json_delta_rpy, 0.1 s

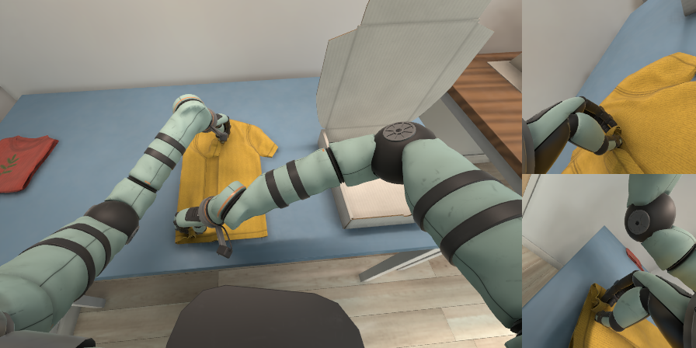R 308 202 22, 1 17 -99, 7 98 17, 15, tips 12 25 104, 18 52 105, 4 54 105. L 618 176 25, 0 0 -100, -97 24 0, 12, tips 13 -28 104, 18 -52 105, 3 -53 105. Base. Head 5 50. Camera 126 8 572, 55 6 -83, 9 -100 -1

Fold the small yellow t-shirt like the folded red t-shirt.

{"right": {"position": {"x": -0.2, "y": -1.2, "z": -0.5}, "rotation": {"roll": -0.3, "pitch": 0.0, "yaw": 0.0}, "grip": 0.28, "thumb": {"thumb_x": 0.0, "thumb_y": 2.7, "thumb_z": 0.1}, "index": {"index_x": 0.7, "index_y": -2.4, "index_z": 0.8}, "middle": {"middle_x": 0.2, "middle_y": -4.8, "middle_z": 0.4}}, "left": {"position": {"x": 0.2, "y": -0.3, "z": 1.0}, "grip": 0.25, "thumb": {"thumb_x": -0.3, "thumb_y": -2.6, "thumb_z": -0.3}, "index": {"index_x": 0.2, "index_y": 3.3, "index_z": -0.4}, "middle": {"middle_x": 0.0, "middle_y": 2.7, "middle_z": -0.5}}}
